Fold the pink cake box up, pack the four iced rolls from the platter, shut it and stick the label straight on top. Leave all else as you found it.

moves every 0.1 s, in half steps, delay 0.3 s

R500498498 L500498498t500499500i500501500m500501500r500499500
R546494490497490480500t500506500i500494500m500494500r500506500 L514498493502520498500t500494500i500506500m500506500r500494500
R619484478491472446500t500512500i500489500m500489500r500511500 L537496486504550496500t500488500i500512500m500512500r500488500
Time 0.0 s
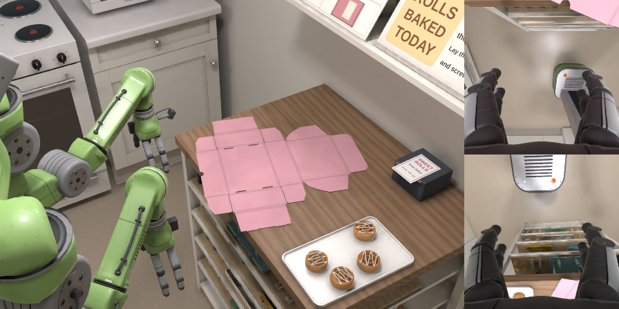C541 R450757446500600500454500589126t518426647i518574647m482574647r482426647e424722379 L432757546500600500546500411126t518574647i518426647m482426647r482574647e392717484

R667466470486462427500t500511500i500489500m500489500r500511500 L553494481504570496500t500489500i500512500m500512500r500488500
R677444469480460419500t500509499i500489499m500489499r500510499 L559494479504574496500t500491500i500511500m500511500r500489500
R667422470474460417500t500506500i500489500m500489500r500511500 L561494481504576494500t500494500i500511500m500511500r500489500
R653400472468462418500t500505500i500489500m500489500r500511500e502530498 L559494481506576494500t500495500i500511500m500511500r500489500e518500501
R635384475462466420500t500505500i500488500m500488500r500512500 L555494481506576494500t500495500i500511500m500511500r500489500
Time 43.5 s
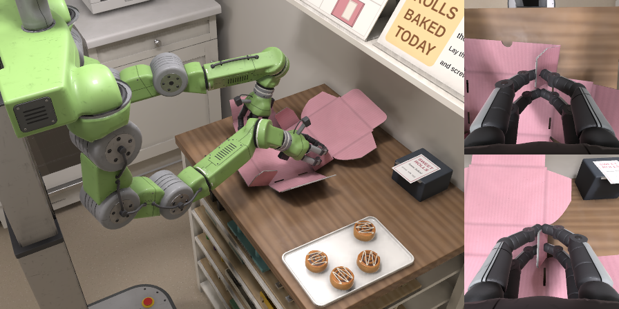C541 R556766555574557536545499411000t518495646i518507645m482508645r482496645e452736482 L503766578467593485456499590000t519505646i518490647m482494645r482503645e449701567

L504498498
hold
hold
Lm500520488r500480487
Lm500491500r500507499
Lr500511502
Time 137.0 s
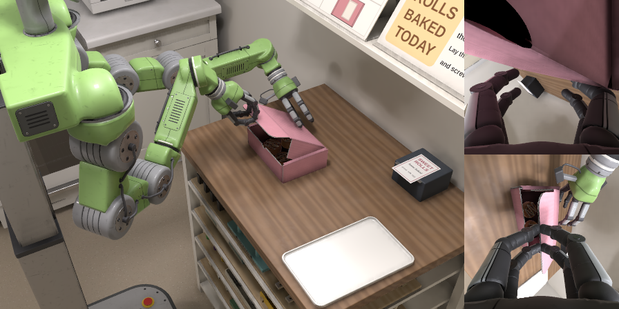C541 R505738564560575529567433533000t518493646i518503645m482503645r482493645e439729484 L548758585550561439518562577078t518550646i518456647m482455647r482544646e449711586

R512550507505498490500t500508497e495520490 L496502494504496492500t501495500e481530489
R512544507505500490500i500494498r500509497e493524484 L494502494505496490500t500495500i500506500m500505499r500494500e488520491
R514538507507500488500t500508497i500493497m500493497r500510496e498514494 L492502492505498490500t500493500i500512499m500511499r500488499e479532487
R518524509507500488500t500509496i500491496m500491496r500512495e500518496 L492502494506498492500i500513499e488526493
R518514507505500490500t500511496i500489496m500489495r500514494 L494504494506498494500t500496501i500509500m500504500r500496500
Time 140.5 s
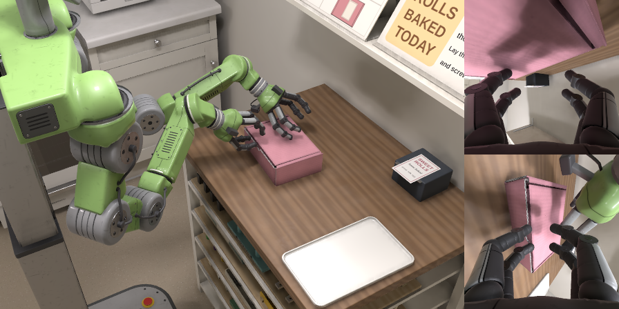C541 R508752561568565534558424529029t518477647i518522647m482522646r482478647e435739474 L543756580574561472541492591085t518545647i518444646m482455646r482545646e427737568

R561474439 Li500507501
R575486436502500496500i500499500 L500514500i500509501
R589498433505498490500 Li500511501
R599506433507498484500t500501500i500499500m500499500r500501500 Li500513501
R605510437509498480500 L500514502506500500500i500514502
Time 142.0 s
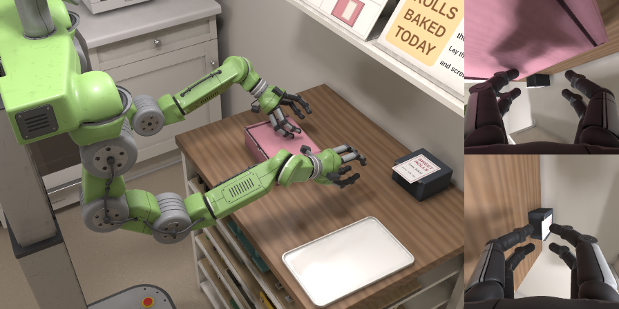C541 R581750519581535546531406517025t518480646i518520647m482520646r482480646e457743470 L543756580575561473542489590073t518545647i518456646m482455646r482545646e427737568

Li500510501
Li500509501
hold
Li500508500
Li500507500
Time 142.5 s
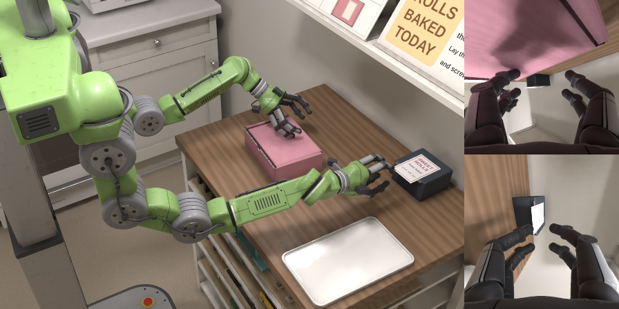C541 R593752515584527547524404513025t518480646i518520647m482520646r482480646e466742470 L543756580575561473542488590071t518545647i518458647m482455646r482545646e427737568

R498500506 Li500506500
R498500508
Li500505500
Li500505500
Li500504500
Ri500499500 Li500506500m500501500r500499500
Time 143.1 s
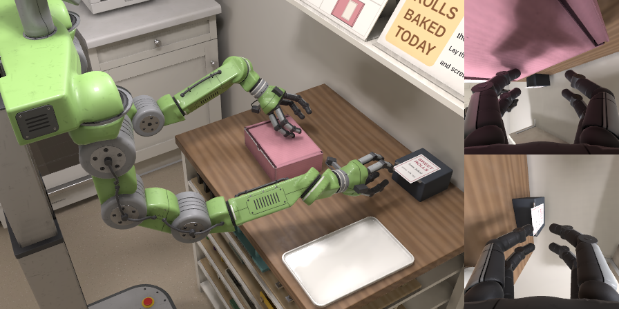C541 R593752516584527547524404513025t518480646i518520647m482520646r482480646e466742470 L543756580575561473542488590072t518545647i518458647m482455646r482545646e427737568

R510510507502500496500r500501500 L493500512t500494500i500508500m500507500r500493500
R527530519505500488500t500507498i500490497m500490497r500510497 L487478525t500488500i500512500m500512500r500488500
R537542524507500486500t500502500i500497500m500498500r500502500 L484458535t500488500i500512500m500512500r500488500
R537538522507500488500t500504499i500493498m500494498r500506498 L480448541t500488500i500512500m500512500r500488500
R535528518505500490500t500511496i500484494m500485494r500515494 L472450549t500488500i500512500m500512500r500488500
R531522516504500492500t500502500i500497500m500498500r500502500 L465452560t500489500i500505500m500511500r500489500
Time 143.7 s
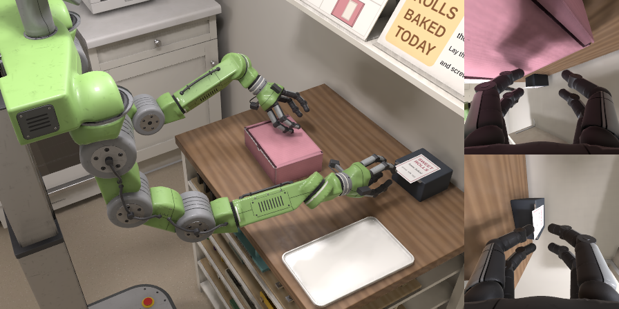C541 R598757520585521548518402510015t518484645i518515645m482515645r482485645e470743472 L541752584574561474542487590052t518535647i518467647m482465646r482535646e427736570

R529516517t500497502i500506503m500505503r500494503 L471466552t500495500i500505500m500505500r500495500
R529508519i500511504r500490504 Lt500497500m500504500r500496500
R521502513 L496498506t500495498i500509497m500506498r500494498
R508500504500500500500 Lt500499500i500501500m500502500r500498500
L498498498
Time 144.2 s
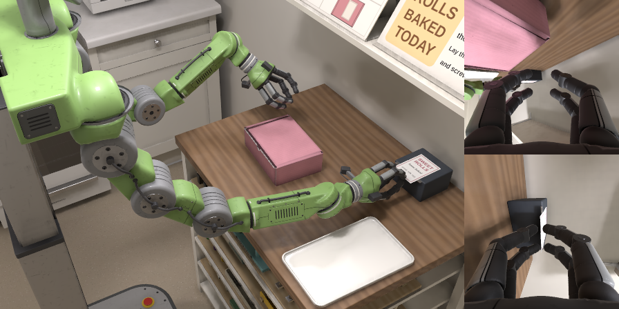C541 R608763525586514549512401507013t518485646i518514646m482515646r482485646e480742475 L535742596575561474542487590028t518522647i518478647m482477646r482523646e427732575

R496496498
hold
hold
hold
R496496498 L496498500
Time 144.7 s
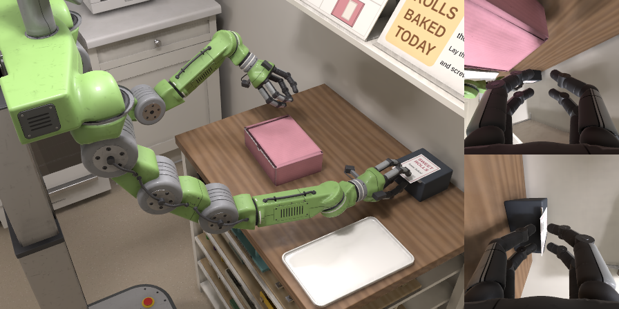C541 R609763525586514549512401507017t518484647i518517647m482516647r482483646e481741475 L535742596575561474542487590026t518521647i518480647m482479646r482521646e427732575

hold
L496498500
R496496498
hold
Rt500503500i500498500m500498500r500502500 L498498500496498502500
Rt500505500i500495500m500495500r500505500 L496498500481478513500
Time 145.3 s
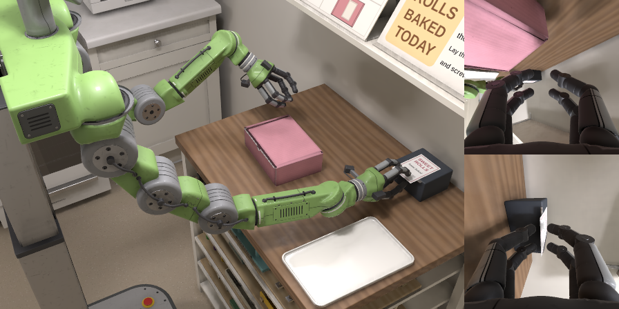C541 R609763525586514549512401507017t518484647i518517647m482516647r482483646e481741475 L535742596575561474542487590026t518521647i518479647m482479646r482521646e426732575

Rt500505500e504496502 L492498500461456524500e508494496
Rt500505500i500495500m500495500r500505500 L490500501451444530500
Rt500505500i500495500m500495500r500505500 L492498502450440533500
Rt500505500i500495500m500495500r500505500 L492500500450438533500
R496494498t500505500i500495500m500495500r500505500 L492500500450438533500
R486484493i500495500m500495500r500505500 L490500503451436530500
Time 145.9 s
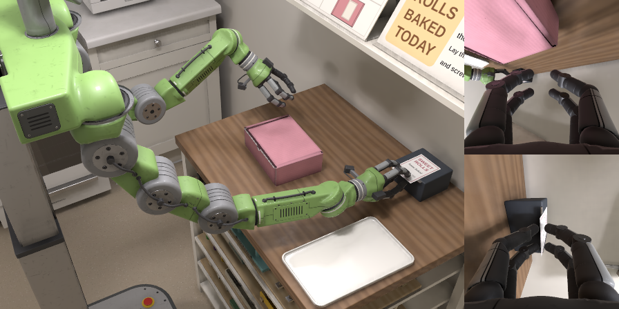C541 R609763525586514549512401507006t518490647i518511647m482511647r482488646e481741475 L534743597571568479511518598026t518521647i518479647m482479646r482521646e428730575

R471470485t500503498i500496498m500496498r500503498 L492498502453436528500
R459460478t500507496i500490495m500490495r500509495 L490498501455434528500
R457452478t500510496i500487494m500487494r500512494 L490496501457430526500
R449450487500500500500t500510496i500486494m500487494r500513494 L490498501459428526500
R442450497498500502500t500511495i500485493m500485493r500514494 L492500502461428526500
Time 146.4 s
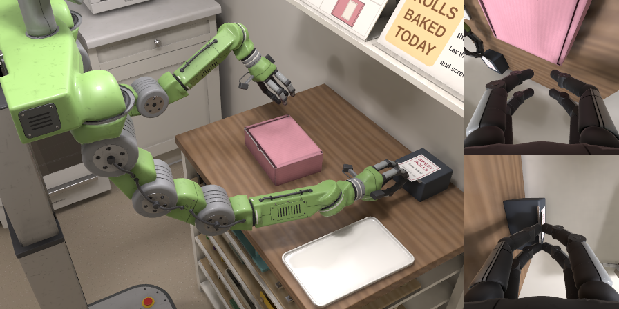C541 R605759523586514549513401507000t518495646i518506647m482506646r482494646e475743473 L532744598560578484450552569026t518521647i518479647m482479646r482521646e431722574

R432456511496502506500i500483492m500484493r500516493 L494500502463428524500
R425462522496502508500t500512494i500482491m500484492 L492500502465426524500
R412472539497502510500r500516492 L492498500467424522500
R403480553495502512500t500506497i500490496m500491496r500509496e464496502 L490498501471422521500e516476497
R399486561493504514500t500503498i500495498m500496498r500504498e446502507 L490500501473422519500
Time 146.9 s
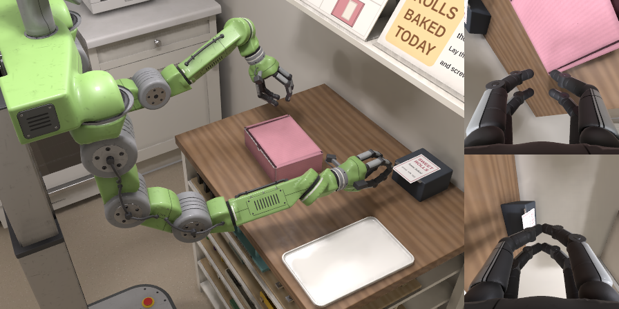C541 R590748522586518548516402509000t518496646i518506647m482505646r482494646e460743471 L530744598549587491413549502026t518521647i518479647m482479646r482521646e434714573

R399488561493504514500t500502498 L492500502473422519500
R399490561493504514500m500496498r500504498 L494500502475420517500
R399490561493502516500r500504498 L492500500479418517500
R399488561493502516500i500496498m500496498 L492500500483418515500
R399490561491502516500 L492498500485418513500
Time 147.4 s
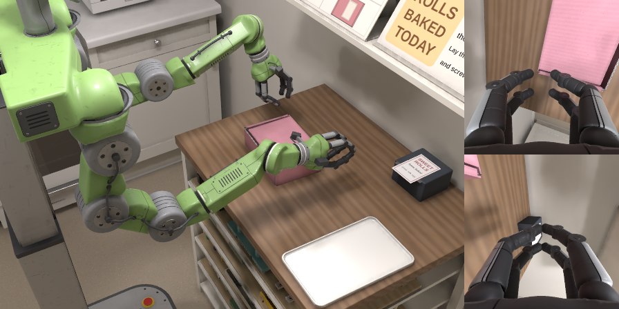C541 R565743535585531543528405514000t518494646i518507647m482506647r482493646e446743472 L528744599535593497430524433026t518521647i518479647m482479646r482521646e438706572

R397490563491504516500r500504498 L492500500487416513500e520484497
R397490563493502516500 L492500500487416513500e528496501
R397490563493502516500e497492514 L492500502487416513500e528494503
R403492561493502516500t500503499e498484534 L494498502489420513500e526488505
R436494541495502510500e499484526 L494500500494448508500e518494503
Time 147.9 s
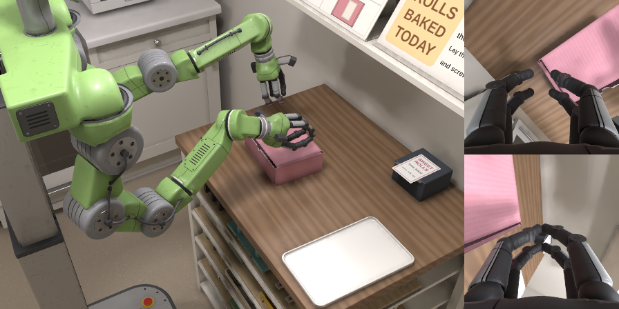C541 R539740551581546537542411519000t518494646i518507647m482506646r482493646e440740474 L526745600522597504495505400026t518521647i518479647m482479646r482521646e442701571

R473498517496500506500 L496498498498478502500
Rr500503498
R496500500i500496498m500497498
hold
hold
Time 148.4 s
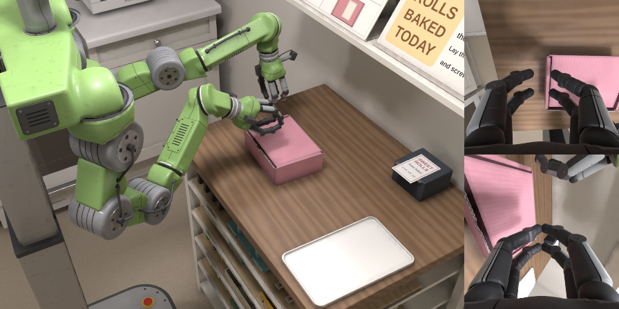C541 R523739561577554533550416522000t518494646i518507647m482506646r482493646e439737479 L525745600513599505541500409026t518521647i518479647m482479646r482521646e445699571

Rt500502498
R500502500
hold
hold
hold
R543504472504498494500t500502499i500498499m500498499r500502499
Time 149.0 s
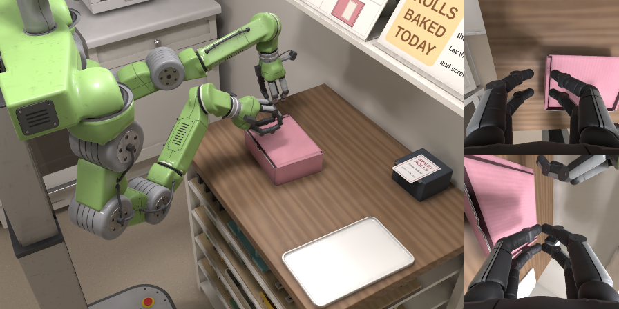C541 R523740561577555534550416522000t518494646i518507646m482506646r482493645e439737479 L525745600513599505541500409026t518521647i518479647m482479646r482521646e445699571

R589512443505496488500t500496500i500504500m500503500r500497500
R610516426507494486500t500489501i500510501m500510501r500490501
R610514424507494486500t500487501i500512501m500512501r500488501 L500498498
R610514424507494486500t500491501r500491501
R611514428507496486500t500497500m500505500
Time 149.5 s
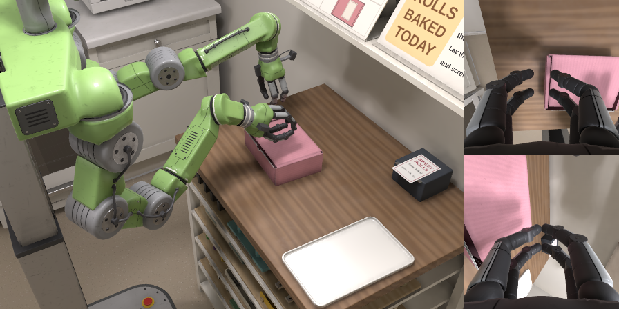C541 R538742552579549537544413521005t518489646i518510646m482509646r482490645e441739475 L525745600513599505541500409026t518521647i518479647m482479646r482521646e445699571

R611512428507496486500i500501500r500499500
R609514428505496486500t500501500
R607516431507496486500m500499500r500501500
R605518437507496486500
R597526447507496486500t500501500i500499500
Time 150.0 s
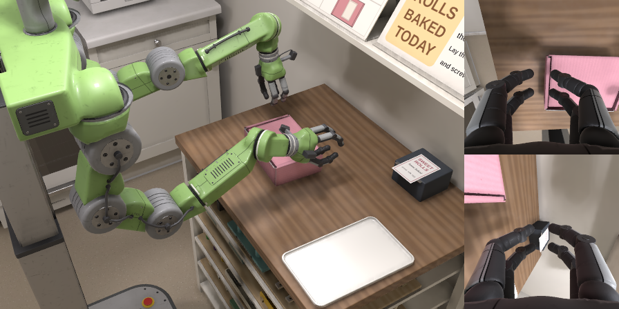C541 R568745534582537544533407517022t518481646i518519647m482518647r482482646e449741472 L525745600513599505541500409026t518521647i518479647m482479646r482521646e445699571

R586532460507498486500r500501500
R575540476507500486500
R566546491507500486500
R556544501507500488500
R548536508505500490500
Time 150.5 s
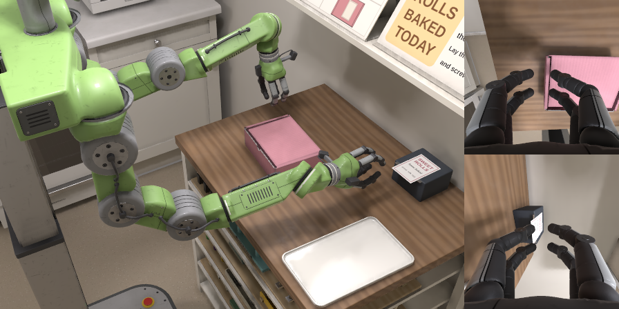C541 R593753522584523549520403511019t518483647i518518647m482517647r482483646e465742471 L525745600513599506541500409026t518521647i518479647m482479646r482521646e445699571

R541524512504502492500
R537518512
R533510514
R527506517
R515500511
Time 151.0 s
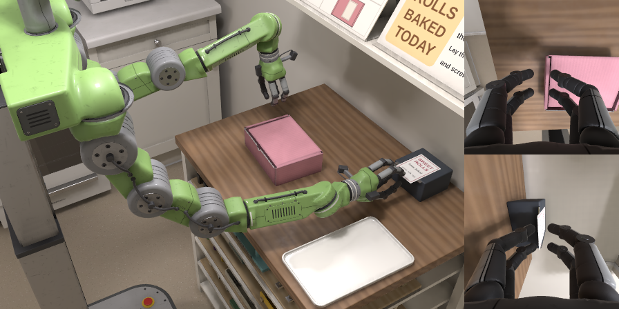C541 R606762524586514549512401507019t518483647i518518647m482517647r482483646e477741474 L525745600513599506541500409026t518521647i518479647m482479646r482521646e445699571

R502498504
hold
hold
hold
hold
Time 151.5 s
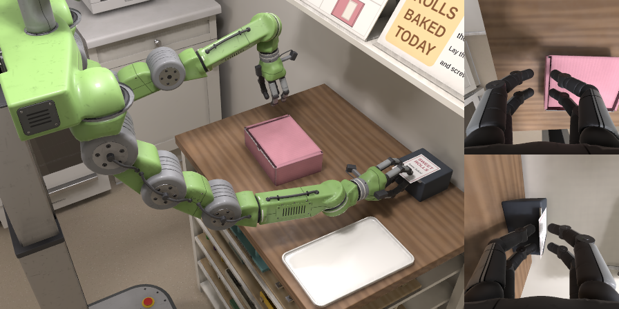C541 R610763526586514549512401507019t518483647i518518647m482517647r482483646e483738476 L525745600513599506541500409026t518521647i518479647m482479646r482521646e445699571

R496496500
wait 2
R494494498t500503500i500496499m500497500r500502500
R492494496t500505500i500494499m500495500r500504500
Ri500494500m500495500r500504500
Rt500505500i500495500m500495500r500505500
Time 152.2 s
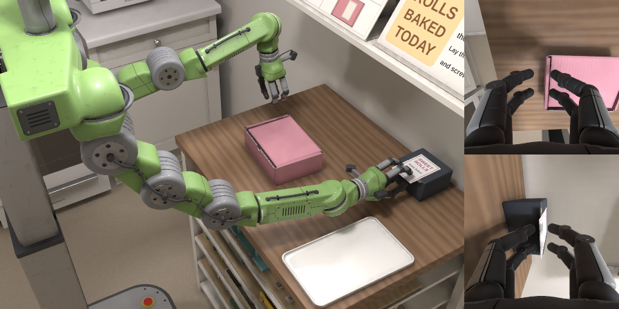C541 R610763526586514549512401507019t518483647i518518647m482517647r482483646e482738476 L525745600513599506541500409026t518521647i518479647m482479646r482521646e445699571

Rt500505500i500495500m500495500r500505500
Rt500505500i500495500m500495500r500505500
Rt500505500i500495500m500495500r500505500
Rt500505500i500495500m500495500r500505500
Rt500502500i500499500m500498500r500502500
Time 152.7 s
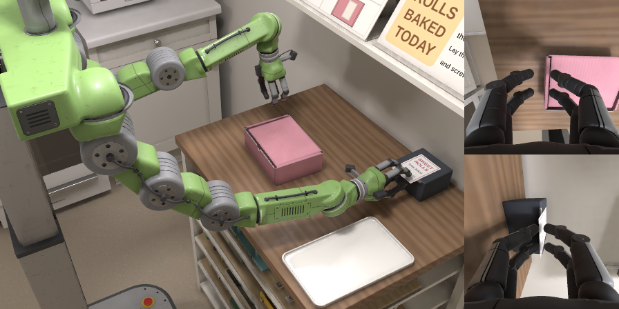C541 R610763525586514549512401507003t518491647i518510647m482510647r482489646e482739476 L525745600513599506541500409026t518521647i518479647m482479646r482521646e445699571

Rt500504497i500493496m500493496r500505497
Rt500508495i500486493m500487493r500511494
Rt500511494i500483491m500484491r500516492
R488490495m500485492
R475478487i500485493r500515493
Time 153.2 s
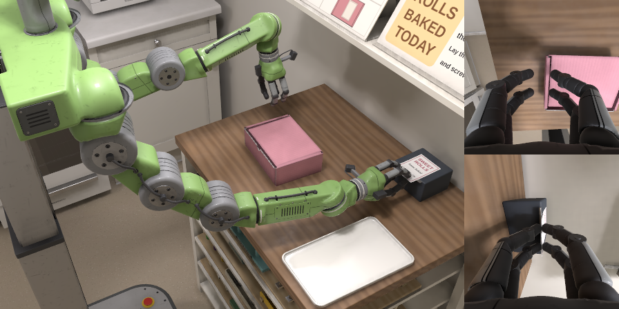C541 R610762526586514549512401507000t518493647i518507647m482507647r482493646e482739476 L525745600513599506541500409026t518521647i518479647m482479646r482521646e445699571

R461468480r500514493
R457454478
R455450482
R449450489500500500500m500486493
R440452499498500504500
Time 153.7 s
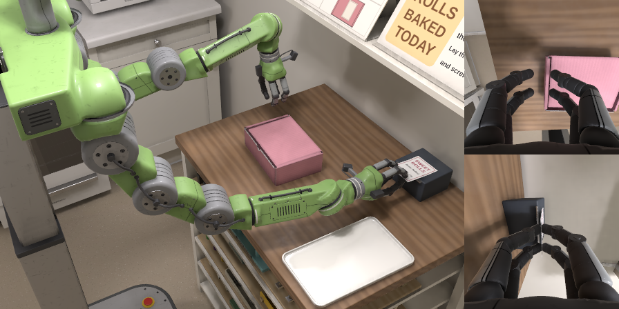C541 R605758523586514549513401507000t518494646i518506646m482506646r482494646e474742473 L525745600513599506541500409026t518521647i518479647m482479646r482521646e445699571

R430456512496500506500
R419464528496502508500
R408476547495504512500
R399484559493504514500
R397486561493504514500
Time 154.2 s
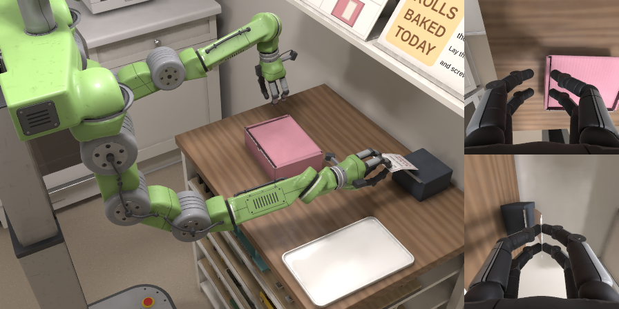C541 R590747522586518548516402509000t518494646i518506646m482506646r482494646e460743471 L525745600513599506541500409026t518521647i518479647m482479646r482521646e445699571

R397488563493502514500
R399488565493502516500
R399490563493502516500
R397490563493504516500
R395490563491504516500
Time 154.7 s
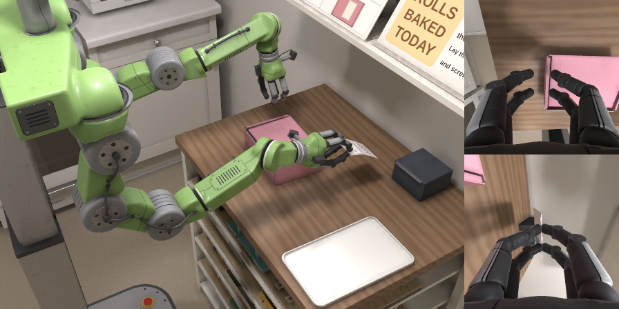C541 R563743537584532543529405514000t518494646i518506646m482506646r482494646e445741472 L525745600513599505541500409026t518521647i518479647m482479646r482521646e446699571

R397488563491502516500
R397490565493502516500
R397490565493502516500
R416492550493502514500
R455496526
